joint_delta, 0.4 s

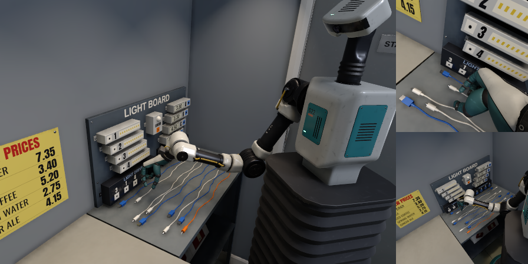R joints 16 9 93 0 -72 43, 542 -300 84, 13 27 -96, 80 -59 -5, 12, tips 15 28 125, 15 65 125, 6 44 74, -10 40 66, -21 39 59. Torso joints 457. Base. Camera 594 623 701, -24 -90 -38, -97 23 6

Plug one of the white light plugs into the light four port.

R535516363473601521499t500500500i500501501m500500500r500500500l500500500 B500500500
